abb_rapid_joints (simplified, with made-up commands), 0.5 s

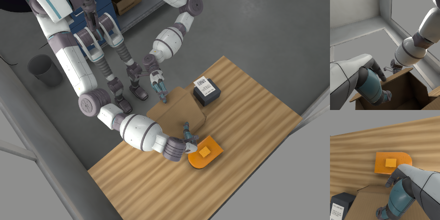R joints 75 16 -39 52 70 -93 51, 834 -62 134, -58 64 -50, 62 -6 -78, 46, tips 21 13 153, 21 103 155, 9 54 93. L joints 57 38 -82 120 -62 -61 100, 634 -56 203, 86 -32 -40, -37 13 -92, 18, tips 21 -32 153, 23 -85 155, 9 -55 93. Torso joints 517. Base. Camera 1055 -359 1287, -32 23 -92, 68 73 -5
T_ROB_R: MoveAbsJ [75.2,16.5,-39.3,51.9,70.0,-92.6,51.4], v10, fine, tool0;
T_ROB_R: g_MoveTo 45.9;
T_ROB_R: Set_thumb [21.1,12.5,153.2];
T_ROB_R: Set_index [21.3,103.4,154.9];
T_ROB_R: Set_middle [8.7,54.3,93.0];
T_ROB_L: MoveAbsJ [57.2,38.1,-81.8,119.6,-62.3,-60.5,100.1], v10, fine, tool0;
T_ROB_L: g_MoveTo 17.9;
T_ROB_L: Set_thumb [21.4,-31.6,153.1];
T_ROB_L: Set_index [22.5,-85.0,154.7];
T_ROB_L: Set_middle [8.7,-54.6,92.9];
Set_torso [517.3];
Set_base [0.0,0.0,0.0];

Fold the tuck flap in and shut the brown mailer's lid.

T_ROB_R: MoveAbsJ [71.3,19.6,-38.6,61.5,69.5,-92.3,55.1], v80, fine, tool0;
T_ROB_R: g_MoveTo 45.3;
T_ROB_R: Set_thumb [21.0,13.2,153.2];
T_ROB_R: Set_index [21.4,103.2,154.1];
T_ROB_R: Set_middle [8.7,54.9,92.5];
T_ROB_L: MoveAbsJ [56.3,38.0,-83.3,118.5,-61.9,-61.3,100.4], v60, fine, tool0;
T_ROB_L: g_MoveTo 17.0;
T_ROB_L: Set_thumb [21.6,-32.3,153.4];
T_ROB_L: Set_index [22.5,-82.8,154.2];
Set_base [0.0,0.2,0.0];
